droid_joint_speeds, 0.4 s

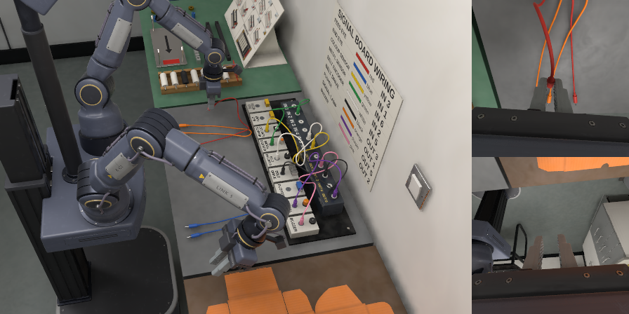R joints 6 28 -36 75 -20 97 -35, 328 -496 250, -57 0 -82, 1 -100 0, 22. L joints -11 30 -14 104 -15 51 4, 441 223 127, -6 -3 -100, -7 -100 3, 11. Torso joints 521. Base. Camera 213 -1123 1328, 16 66 -73, 98 -21 3

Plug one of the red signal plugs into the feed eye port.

[0.00, 0.00, 0.00, 0.00, 0.00, 0.00, 0.00, 0.80, 0.25, -0.04, 0.08, -0.07, -0.01, -0.62, -0.35, 1.00, 0.000, 0.000, 0.000, 0.000]
